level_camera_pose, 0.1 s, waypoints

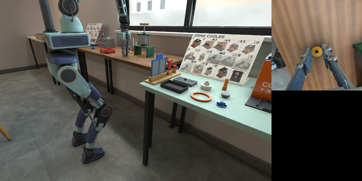R -94 233 1289, 0 100 1, 71 -1 70, 27. Base. Camera 1036, 0 42 91, 100 0 0
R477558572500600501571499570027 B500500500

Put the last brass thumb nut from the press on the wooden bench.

R476559572500600501571499570000
